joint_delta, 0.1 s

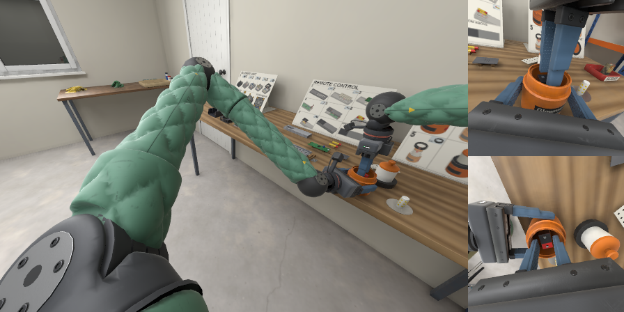R joints 118 18 -115 97 -67 78 -11, 754 37 78, -1 -10 -99, 99 -17 0, 28. L joints -66 142 47 129 -16 -53 -56, 750 36 42, 84 -52 -17, -53 -85 0, 83. Torso joints 446. Base. Camera 129 62 426, 62 57 -54, 67 -74 -1

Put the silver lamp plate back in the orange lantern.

R516511516494519526486514 L501501500500503501500490 B500500500
